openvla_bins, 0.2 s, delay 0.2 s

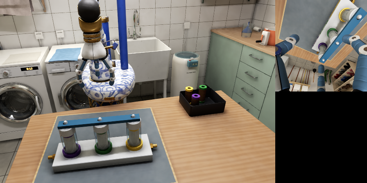R -155 -46 800, 2 89 46, 14 45 -88, 107, tips 0 -62 147, 52 31 147, -52 31 147. Base. Camera 1507, -2 -88 -47

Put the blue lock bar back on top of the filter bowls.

128 128 128 128 128 128 196 128 128 128 128 128 128 128 128 128 128 128 128
